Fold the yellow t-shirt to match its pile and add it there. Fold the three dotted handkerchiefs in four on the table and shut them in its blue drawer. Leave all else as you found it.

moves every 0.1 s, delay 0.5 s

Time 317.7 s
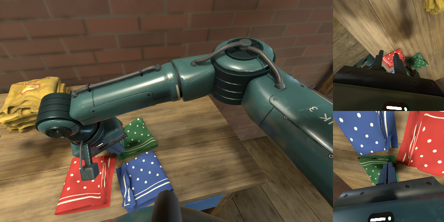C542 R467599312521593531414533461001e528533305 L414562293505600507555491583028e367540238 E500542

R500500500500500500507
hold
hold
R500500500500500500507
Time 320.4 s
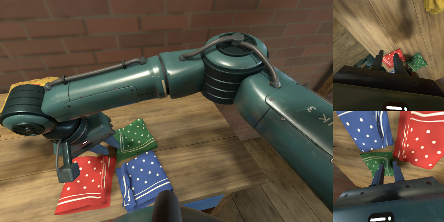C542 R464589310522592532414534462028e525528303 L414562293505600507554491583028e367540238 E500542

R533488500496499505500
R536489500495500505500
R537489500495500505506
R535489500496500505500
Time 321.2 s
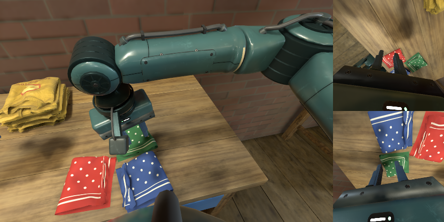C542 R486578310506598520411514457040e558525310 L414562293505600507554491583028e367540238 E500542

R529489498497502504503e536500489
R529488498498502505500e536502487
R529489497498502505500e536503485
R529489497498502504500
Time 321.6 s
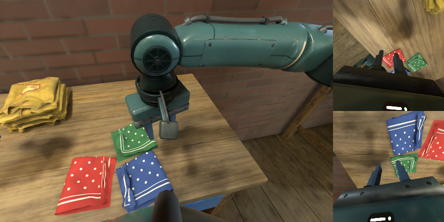C542 R500572310498599515409504458040e576526309 L414562293505600507554491583028e367540238 E500542

R527490497497501504500
R517495498498501503500
hold
hold
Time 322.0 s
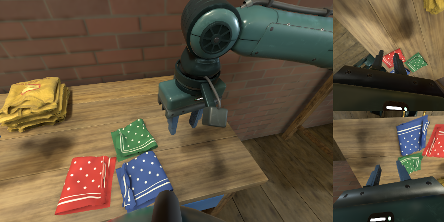C542 R513567309490599512408496461043e593527303 L414562293505600507554491583028e367540238 E500542

hold
hold
B497503502
B492507504
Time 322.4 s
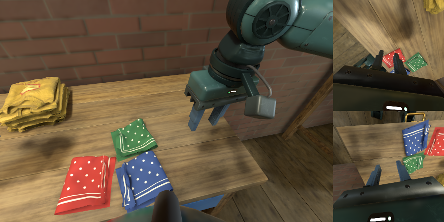C542 R521564308486599510408491462043e602528298 L414562293505600507554491583028e367540238 E500542

R499499499 B486512507
B481518510
B476522513
B472526515
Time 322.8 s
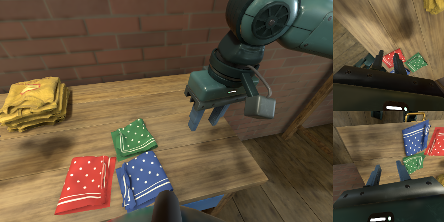C542 R521565308486599510408491462043e601528298 L414562293505600507555491583028e367540238 E500542

B468529516
B465532518
B463533519
B462534520
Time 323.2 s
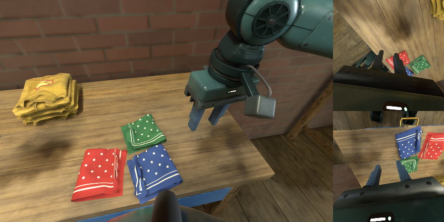C542 R521564308486599510408491462043e601528298 L414562293505600507554491583028e367540238 E500542

B461535520
B462534520
B463533519
B466531518
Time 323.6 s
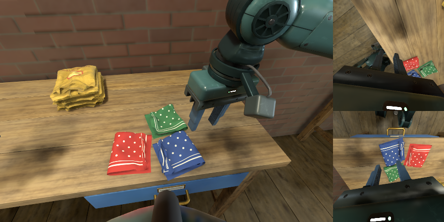C542 R521564308486599510408491462043e601528298 L414562293505600507554491583028e367540238 E500542

B469529516
B472526514
B476522512
B481517510
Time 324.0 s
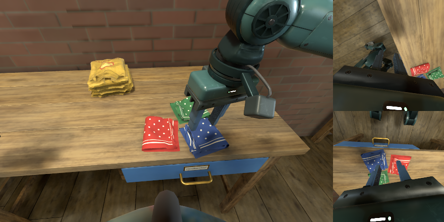C542 R521564308487599510408491462043e604528299 L414562293505600507554491583028e369540241 E500542

B486512508
B492507505
hold
hold
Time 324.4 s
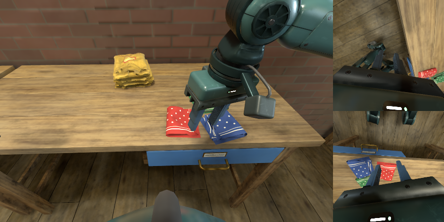C542 R521564308487599510408491462043e602528298 L414562293505600508554491583028e367540238 E500542

hold
hold
hold
R500498500 L500498500
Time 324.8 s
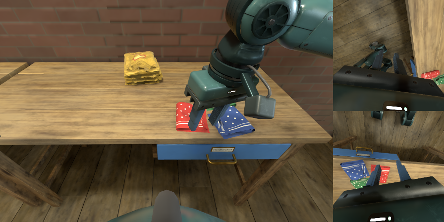C542 R521564308487599510408491462043e602528298 L414562293505600508554491583028e367540238 E500542

R500492500e500491500 L500492500e500492500
R500483500e500483500 L500483500e500483500
R500477500e500479500 L500477500e500479501
R500476500e499478500 L500475500e500479503
R500478500e500479500 L500478500e500480501
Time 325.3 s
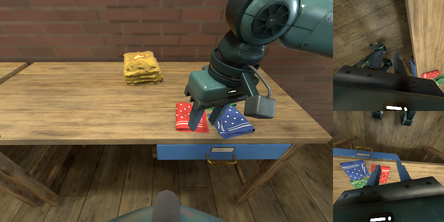C542 R521564308486599510408491462043e601528298 L414562293505600507554491583028e367540238 E500542

R500480500e500480500 L500481500e500480500
R500481500e500481500 L500481500e500480500
R500481500e500480500 L500481500e500480500
R500480500e500480500 L500481500e500480500
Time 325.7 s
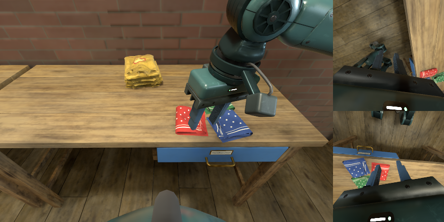C542 R521563308486599510408491462043e601527298 L414560293505600507554491583028e367540239 E500542

R500483500e500482500 L500484500e500481498
R500491500e501487500 L500490500e500485496
hold
R500500500
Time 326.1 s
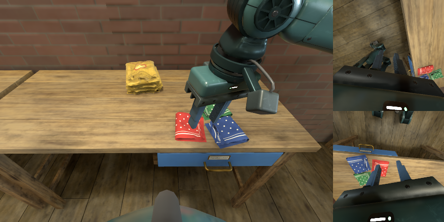C542 R521563308486599510408491462043e601526298 L414560293505600507554491583028e367539239 E500542

L500500500
hold
hold
E491503
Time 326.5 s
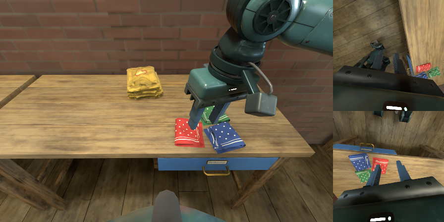C542 R521565308487599510408491462043e601528298 L414562293505600507554491583028e367540238 E500542

E467513
E438525
E417534
E415534
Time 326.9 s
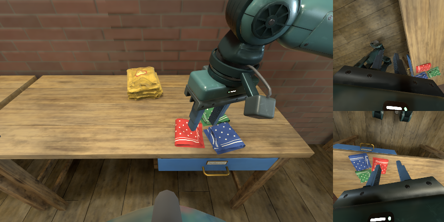C542 R521564308486599510408491462043e601528298 L414562293505600507554491583028e367540238 E500542

E436525
hold
hold
hold
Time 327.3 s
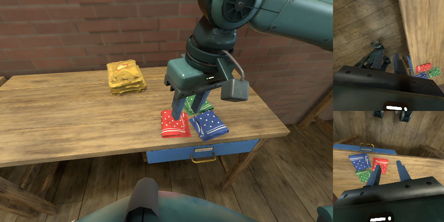C547 R504563311485599507418491443043e584526318 L403560273503600508535491593028e368538210 E488547

hold
hold
hold
R501502502500499500500
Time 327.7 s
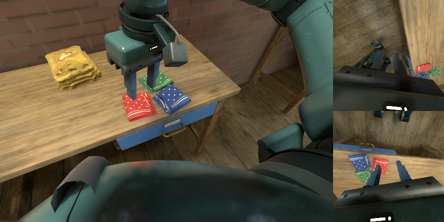C552 R486561310484599503432491427043e563524335 L396559252501600509514491599028e376537182 E475552

R506510509502494499500
R511520517503489499500
R513524520504487499500
R513524520504486498497
R513523518504486498500
R513523517504487498500
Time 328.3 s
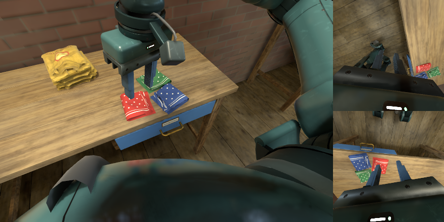C552 R486562311484599503434492425043e564526335 L396559251501600509514491599028e376537182 E475552

R513523516504487498500
R512523515504487499497
R511523513504487499500
R511522511504486498500
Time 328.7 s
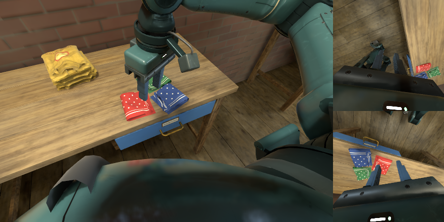C552 R492572320485599506451498413040e573533335 L396559251501600509514491599028e376537182 E475552

R511522510504486498500
R511522509504487498500
R510522507504487499500
R510521506504487499497
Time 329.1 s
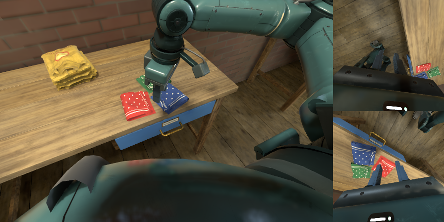C552 R497583327486599509469504405037e580539332 L396559251501600509514491599028e376537181 E475552

R510521505507486500500
R510521503510485501500
R511520501512486501500e516503490
R511520500512486501500
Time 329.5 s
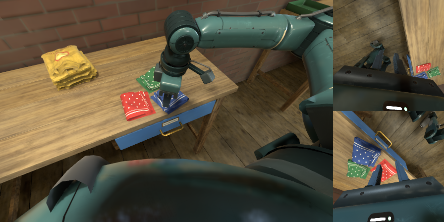C552 R502592331486598513490511401037e585543330 L396559251501600509514491599028e376537181 E475552

R511520499511485502500
R511520499511485502497
R510520498512486502500
R510520497512486501500
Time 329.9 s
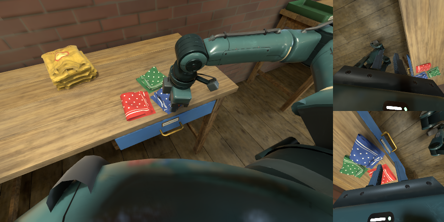C552 R507603333482596523514526404034e592546326 L396558251501600509514491599028e376537181 E475552

R509520497512485501500
R507520498511485502500
R505520498511485502500
R504520498512486502500
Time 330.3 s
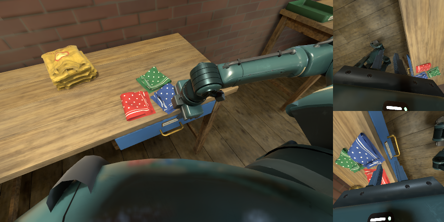C552 R511611333474591534532541414031e600549319 L396558251501600509514491599028e376537182 E475552

R503520498511490505500
R501520498509493507500
R501520498508494508500
R500520498507495509500
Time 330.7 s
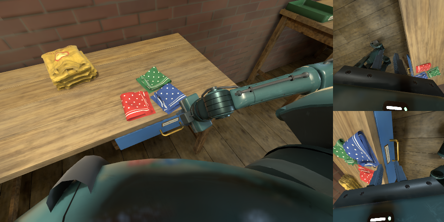C552 R515620332463583542548556432031e607551313 L396558251501600509514491599028e376537182 E475552

R500520498507495509500
R499520499508494509500
R499520499508494508500
R498518498507495508500
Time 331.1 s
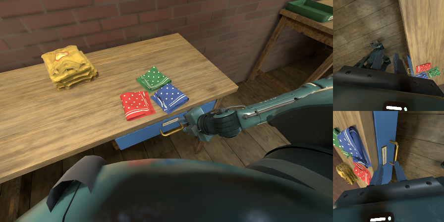C552 R516631331449571548551570451031e609555309 L396559251501600509514491599028e376537182 E475552

R499511498505497505500
hold
hold
hold
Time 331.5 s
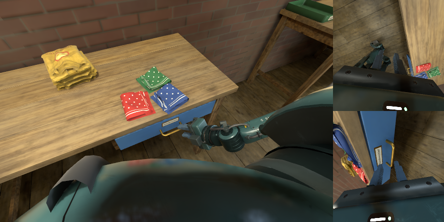C552 R516640330436558551545581463031e609561307 L396558251501600509514491599028e376537182 E475552

hold
hold
R496502503496502503497
R493504506493505505500
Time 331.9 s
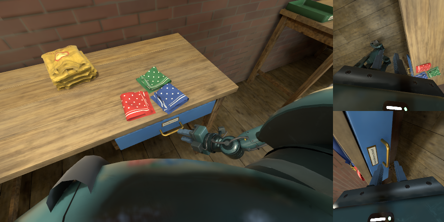C552 R516643329432553551542585468031e609564306 L396559251501600509514491599028e376537182 E475552

R492505506492506506500
R492506505492506506500
R492506506492507506500
R492505505493506506500e492506505
R493506505496503503500
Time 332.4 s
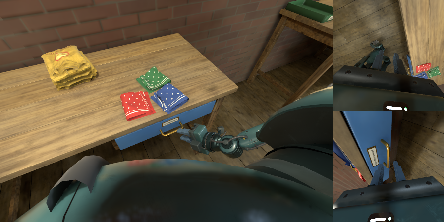C552 R514644331432553551536584460028e608565307 L396559251501600509514491599028e376537181 E475552

R492506506498501501500
R493506506
R493505505
R495504505
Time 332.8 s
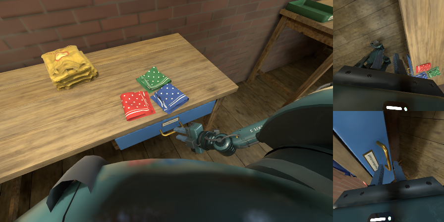C552 R510647333432553551525582448028e605568308 L396559251501600509514491599028e376537181 E475552

R496503503
R498502501
hold
hold
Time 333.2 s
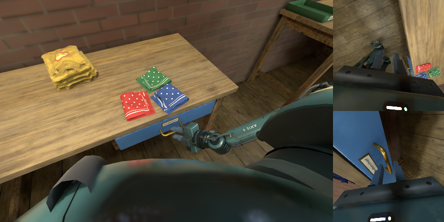C552 R507649336432553551524581447028e602571310 L396559251501600509514491599028e376537181 E475552

R500500500500500500490
hold
hold
hold
R500500500500500500491
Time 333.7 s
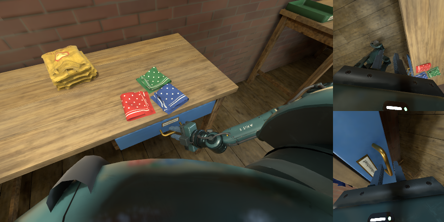C552 R506650336432553551524581447028e600572311 L396559251501600509514491599028e376537181 E475552

hold
hold
hold
R500500500500500500495
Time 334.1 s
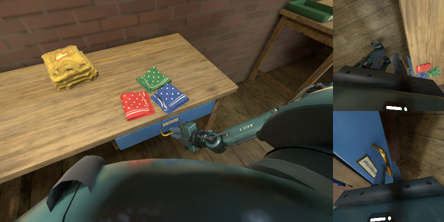C552 R506650337432553551524581447018e600572311 L396559251501600509514491599028e376537181 E475552

R500500500500500500495
R500500500500500500495
hold
hold
hold
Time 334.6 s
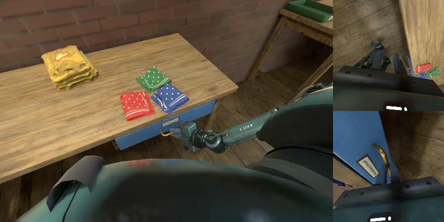C552 R506650336432553551525582448010e600572311 L396559251501600509514491599028e376537181 E475552

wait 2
R501500498
R502500497
R502500495
R503500493
R504500492
R504500491
R504500491
R504500491
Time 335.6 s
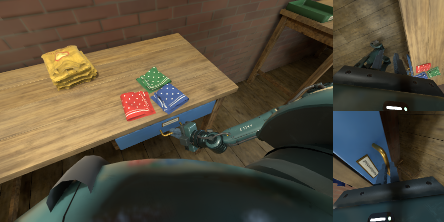C552 R506650336432553551525582448010e601572310 L396559251501600509514491599028e376537181 E475552

R504500492
hold
hold
hold
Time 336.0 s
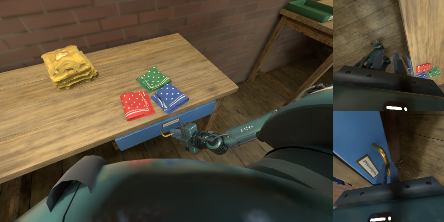C552 R507650335432553551525582448010e601572310 L396559251501600509514491599028e376537181 E475552

R504500491
R506500488
R507500485
R508499484
R508500482
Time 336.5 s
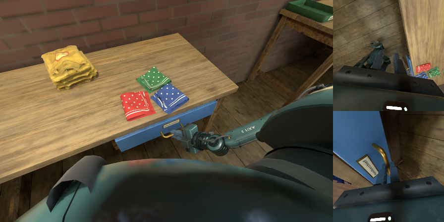C552 R507650334432553551525582448010e601572309 L396559251501600509514491599028e376537181 E475552

R509499481
R510499479
R510499479
R510499478
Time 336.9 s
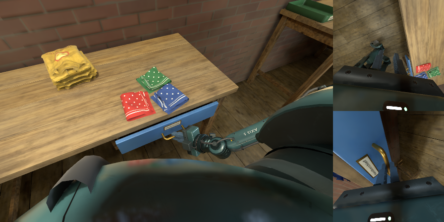C552 R509650330432553551525582448010e603572308 L396559251501600509514491599028e376537181 E475552

R510499477
R510499476e505498496
R511499476e504498496
R511499476
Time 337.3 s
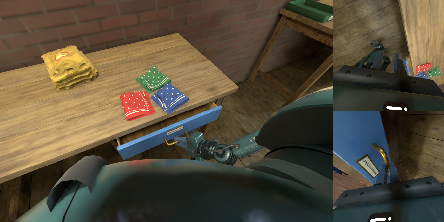C552 R512650324432553551525582448010e605572306 L396559251501600509514491599028e376537181 E475552

R511499476
R511499475
R510499475
R510499476
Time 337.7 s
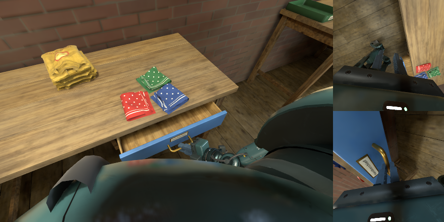C552 R516650316432553551525582449010e607571304 L396559251501600509514491599028e376537181 E475552

R510498476
R509498477
R509498478499500501500
R508498479
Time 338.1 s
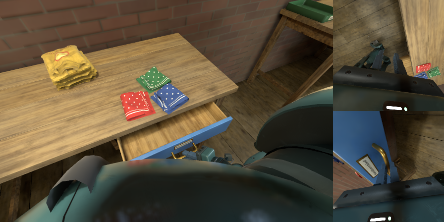C552 R520650307432553551525582449010e609571301 L396559251501600509514491599028e376537181 E475552

R508498480
R507498481
R506498482
R506498484
